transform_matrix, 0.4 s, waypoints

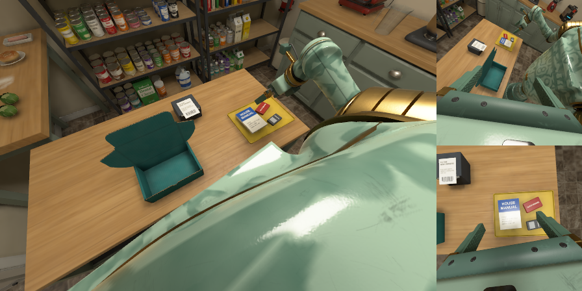R 331 -465 228, 49 -3 -87, 5 -100 7, 110. L 344 200 522, -2 -81 -59, -99 -8 13, 110. Base. Camera 85 -39 623, 39 -29 -88, -59 -80 0
right matrix: 0.872 0.055 0.487 0.331 0.081 -0.996 -0.032 -0.465 0.483 0.067 -0.873 0.228; gripper: 0.110
left matrix: 0.154 -0.988 -0.016 0.344 -0.586 -0.078 -0.806 0.200 0.795 0.133 -0.591 0.522; gripper: 0.110
base: 0.000 0.000 0.000

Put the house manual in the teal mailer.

right matrix: 0.899 -0.037 0.436 0.336 -0.036 -0.999 -0.012 -0.455 0.436 -0.005 -0.900 0.086
left matrix: 0.154 -0.988 -0.016 0.344 -0.586 -0.078 -0.807 0.200 0.796 0.133 -0.591 0.523
